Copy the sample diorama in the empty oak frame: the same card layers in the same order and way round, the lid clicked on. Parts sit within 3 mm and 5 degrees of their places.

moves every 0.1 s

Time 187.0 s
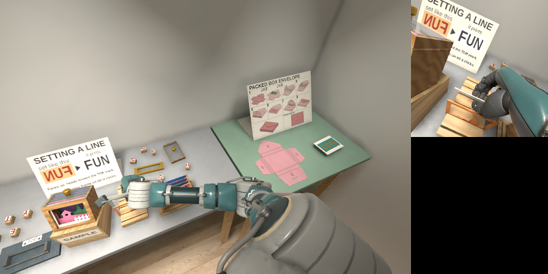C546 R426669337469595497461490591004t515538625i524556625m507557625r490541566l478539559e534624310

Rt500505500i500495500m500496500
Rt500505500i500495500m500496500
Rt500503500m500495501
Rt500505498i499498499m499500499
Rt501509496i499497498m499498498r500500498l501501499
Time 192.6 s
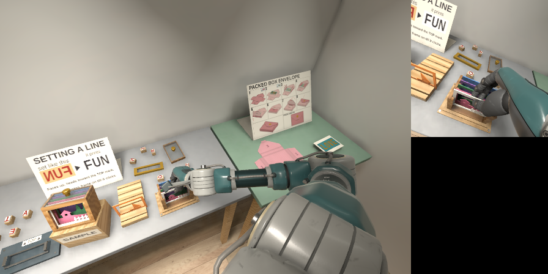C546 R472662340469595493464496593001t515539625i524555626m507555625r490542556l478541551e577598313

R500507498t500498500i500503500m500503500
hold
Rt500497500m500501500r500499502l501499502
Rr500498503l501497503
R500498500t500497500i500501500m500501500r500498503
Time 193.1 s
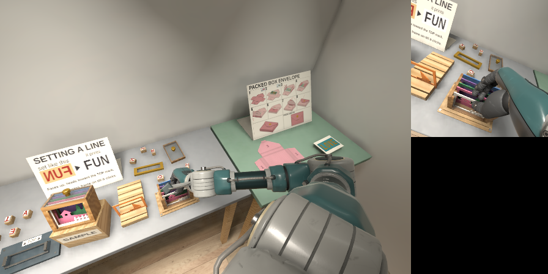C546 R472663340469595493464495593007t514536625i524558626m507558625r490540558l479539553e577600312

R500489503500502500500t500493500i500507500m500507500r500500504l500499504e500491507
R499481508500505500500t501488500i499512500m500512500r500500504
R496484519500510499500t501487500i499513500m500513501
R494493528501515499500r500500502l501500502
R493498534501518499500i500504500m500504500r500500502
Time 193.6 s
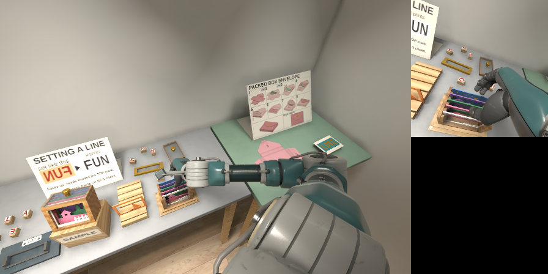C546 R471657350469595498480495598035t515522625i523572626m507572626r490540563l479539557e573601314

R493499536501518499500l500500502
R493499537501519499500r500500502l500500502
R493499536502519499500
R493499536502519499500r500500502
R493500536501519499500e467513506
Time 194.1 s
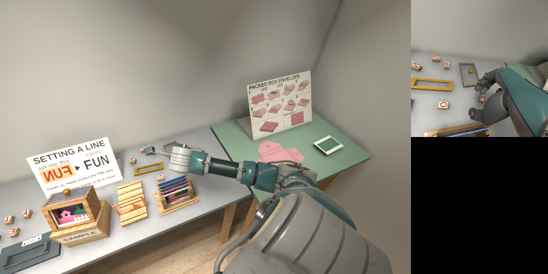C546 R467657370472596509513494599037t515521625i524572626m507573625r491540566l479539559e559612315

R493501538501519499500
R492504540502519499500
R492508542502519498500
R491512544502518499500
R492517544501516499500
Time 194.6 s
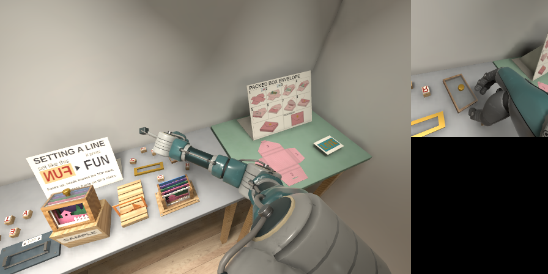C546 R464662393478596519545492589037t515521625i524572626m507573625r491540566l479539559e538617318

R492521542501514499500
R494519533502510499500
R496514522502506500500
R499507510501503500500
hold
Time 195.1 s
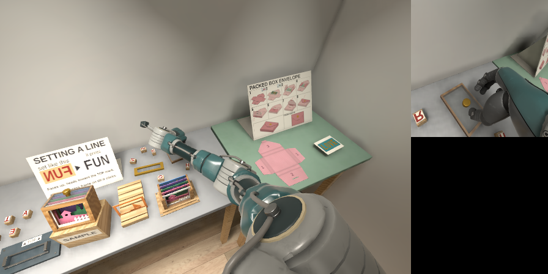C546 R462669406482596522556492582037t515521625i524572626m507573625r491540566l479539559e521615320

hold
hold
R499508502
R498517504
R497522505
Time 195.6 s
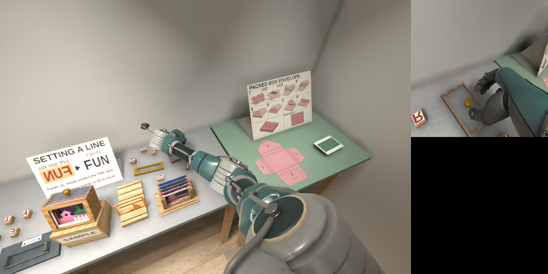C546 R461674407482596522556491583037t515521625i524572626m507573625r491540566l479539559e518615320

R497520504t500504500i500497500m500497500
R498517503t500506500i500494500m500495500
R497514502t500506500
R498512502t500506500i500494500m500495500
R498509501t500505500i500494500m500495500
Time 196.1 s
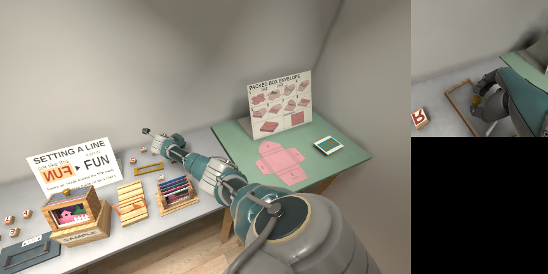C546 R460683410482596522556491583023t516528625i524565626m507566625r491540566l479539559e511614319

R500505499t500505500i500494500m500495500
Rt499501500i500494500m500495500
Ri500494500m500498500
Rt500505499i500498499
R500497498t501513496i499496498m499496498r499501498l500501499
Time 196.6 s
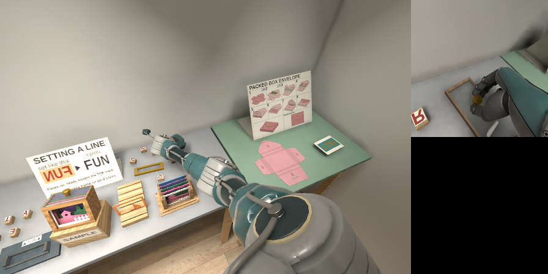C546 R460684410482596522556491582016t515530625i524560626m507563626r491540566l479539559e509614319

R500488498t501518494i499494497m499494497r500500497l501500497
R501475497t501514496i499494498e514498505
R502464494r500500497l501500497e521498506
R502457491i498493498m500493497r500500497e522498506
R501453488500499500500t501515496m500492497l500500498
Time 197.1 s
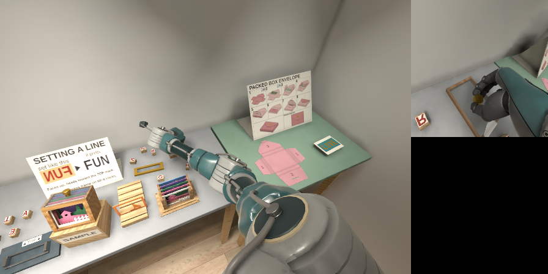C546 R460668407482596523556491582014t516532624i524560625m506563625r490540562l479539555e517614321

R502453485500497500500t501516495i498492498r500500497l500500498
R504459480500492500500t501517494i499492497m500491497l500500498
R505467476500486500500i499491497r500500497l500501498
R505478474500482500500r500501497l500501498
R504487475500481500500
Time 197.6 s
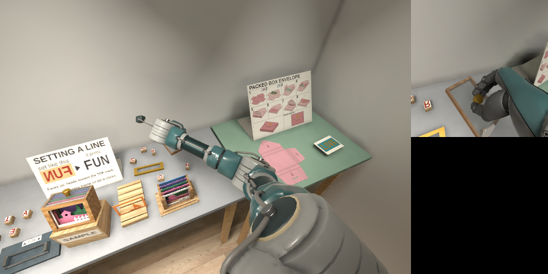C546 R462652397478596519538490592013t516533624i524559625m506563625r491540557l479540552e534614321

R504494477499481500500e535493500
R504496478499481500500i498492497r499501499l500501499e534490501
R504498478500481500500
R504499478500481500500
R504499478500481501500r500502499l500501500
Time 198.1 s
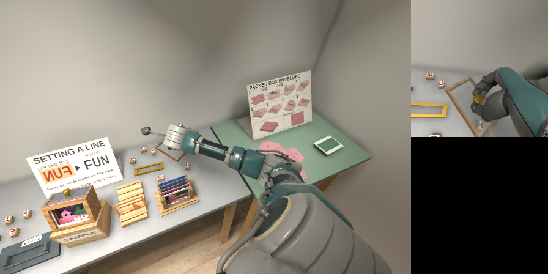C546 R463651386473596510505491599014t516533624i524559625m506563625r490541556l478541551e550610321

R504498478500481501500
R504499478500481500500
R503498478499481500500
R503499478499481500500
R504499479500481500500
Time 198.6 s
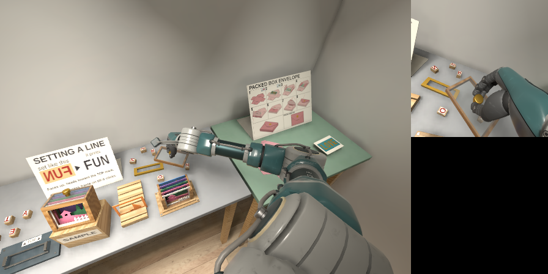C546 R465651374472596500471491595014t515533624i524559625m506563625r490543556l478542551e563602321

R504499479500481501500
R504499478500481501500
R503499478500481500500
R503499478500481500500
R503499477499481500500
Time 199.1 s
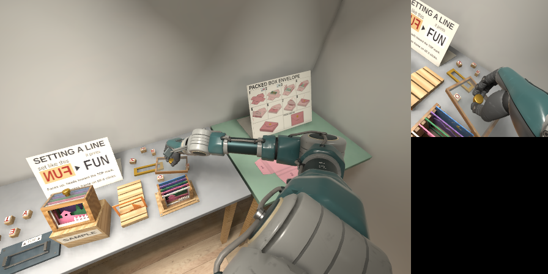C546 R466651365473596492444491582014t515533624i524559625m506563625r490543556l478542551e571591323

R504500475499481500500
R504500471500483500500
R505502467500485500500
R505504468500490500500
R504503474
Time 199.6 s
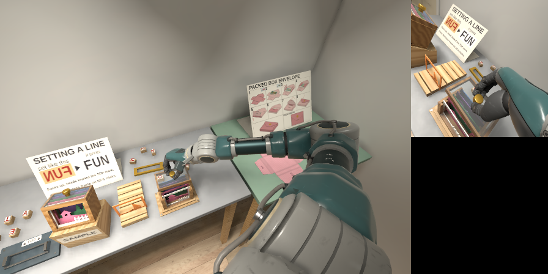C546 R469652349476596485423491563014t515533624i524559625m506563625r490543556l478542551e575582324

R502502484499499500500
hold
hold
hold
R500507498502499499500
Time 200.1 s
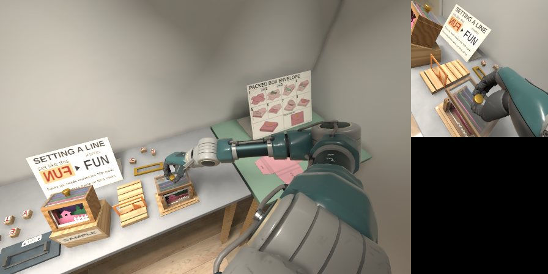C546 R469653347476596484423491563014t515533624i524559625m506563625r490543556l478542551e576582323

R500514498503498497500
R500517498503498497500
R499513499
R500511498
R501510498
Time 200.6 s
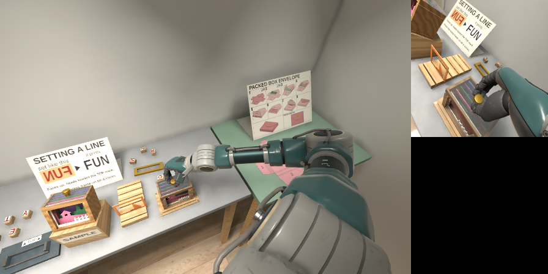C546 R469660347480597486421492561014t516532624i524559625m506562625r490543556l478542551e574588322

R501506498
hold
R500503499
hold
R500503499
R500506499
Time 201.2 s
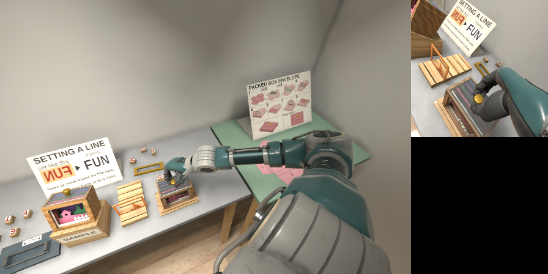C546 R469661347479597487421491561014t516532624i524559625m506562625r490543556l478542551e574588322

R500508499
R500510499
R500511499
hold
R501509500
R501505500
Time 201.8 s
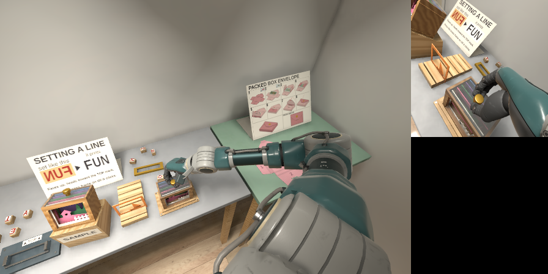C546 R468661348479597487421491561013t516532624i524558625m506562625r490543556l478542551e573589323

R501501500
R500498500
R500496499
R500495499
R500495498
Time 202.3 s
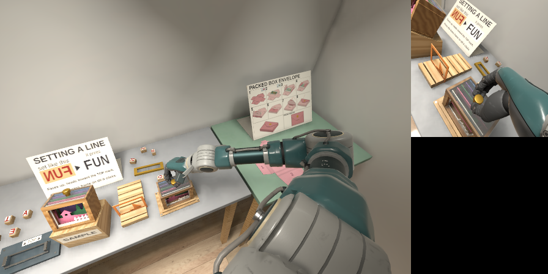C546 R469660347480597486421492561014t516532624i524559625m506562625r490543556l478542551e574588322

hold
R500497498
hold
R500498499
hold
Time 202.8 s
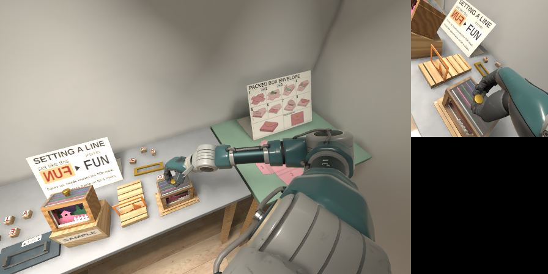C546 R469660347480597487421492561014t515532624i524559625m506562625r490543556l478542551e575588322

R500501498
R500504498t501513496i499494498m500494497
R500504498t500505499i500498499m500498499
Rt500499500i500501500m500501500
Rt500499500i500501500m500501500
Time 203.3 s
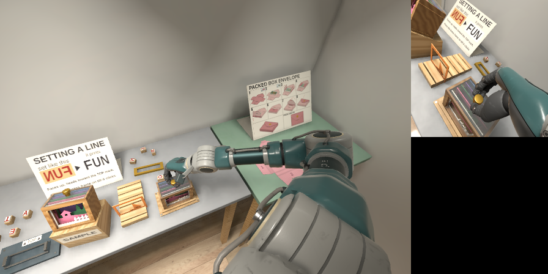C546 R469661347480597487421492561016t516531624i524560625m506563625r490543556l478542551e574588322

Rt500498500i500502500m500502500
Rt500498500i500502500m500503500
Rt499496500i500507500m500505500r500499501l500499501
Rt499496500m500503500r500499502l500500503
Rt499498500r500498506l500499504
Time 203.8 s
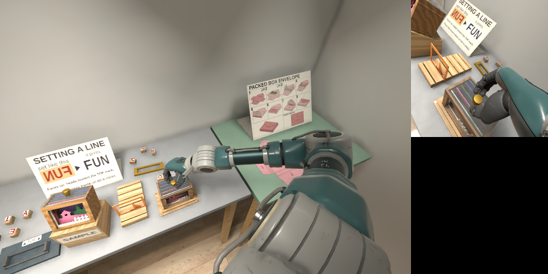C546 R469661347480597487421492561026t515526625i524566625m506568625r490542557l478541552e574588322

Rr500499504l501497504
R500498498t500498500i500503500m500502500r500497504l501498505
R502490499t500493500i500508500m500508500r500498503l500500503
R505480500t500487500i500513500m500513500r500499503l500500503
R508473497t500486500i500514500m500514500r500500502
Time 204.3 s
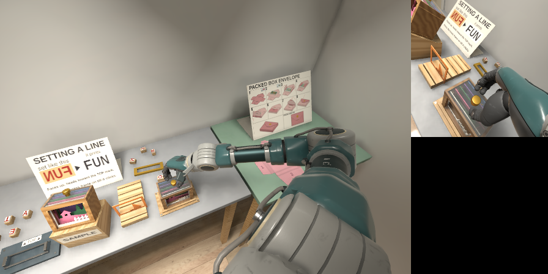C546 R470657347480597487421492561041t515519625i524575625m507575625r490539563l478540558e575585323

R511471491r500500502
R515471479r500501502l501500501
R517472470
R518475465500500500500
R517477466
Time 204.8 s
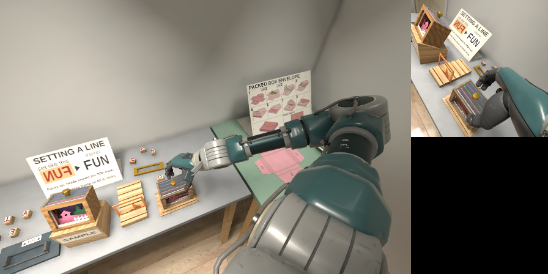C546 R477643337479597487421491561060t515510624i524584625m507584625r490540566l479539560e581563325

R513481472e493446506
R509486480e496465501
R505493489
hold
hold
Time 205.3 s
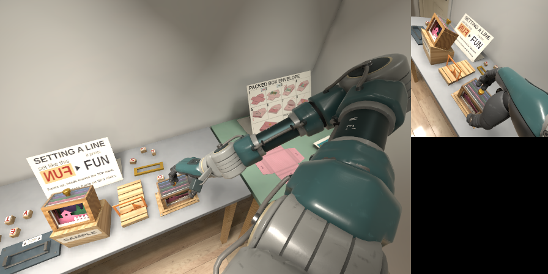C546 R482638328480597487421492561060t515510624i524584625m507584625r490540566l479539560e579547326

hold
hold
hold
R498500499
hold
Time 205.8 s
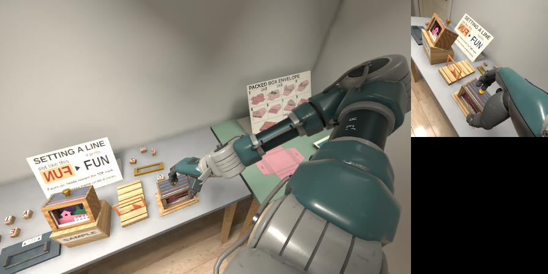C546 R481638328480597487421492561060t515510624i524584625m507584625r490540566l479539560e579547326

hold
hold
hold
hold
hold
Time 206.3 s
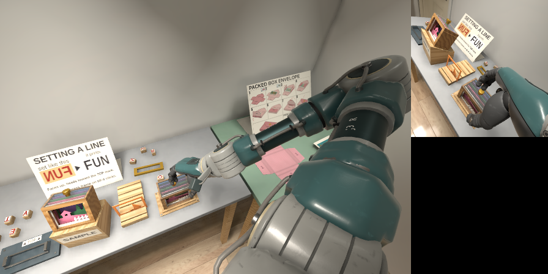C546 R481638328480597487421492561060t515510624i524584625m507584625r490540566l479539560e579548326

hold
hold
hold
hold
hold
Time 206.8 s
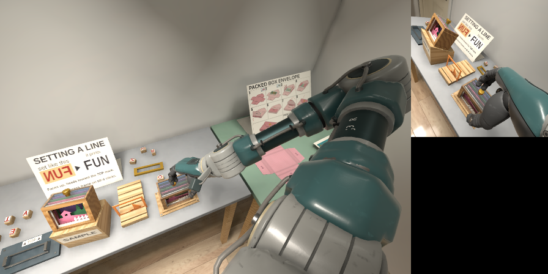C546 R481638328480597487421492561060t515510624i524584625m507584625r490540566l479539560e579548326

done
